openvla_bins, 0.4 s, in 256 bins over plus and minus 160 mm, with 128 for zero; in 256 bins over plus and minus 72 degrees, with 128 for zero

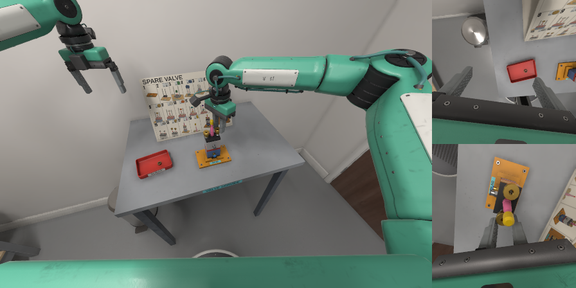R 12 -64 567, 0 69 72, -68 -53 51, 24. L -385 -190 500, 0 69 72, 100 -1 1, 110. Camera 530, 0 -69 -72

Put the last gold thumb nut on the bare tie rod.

129 131 125 127 190 193 40 128 128 128 128 128 128 255
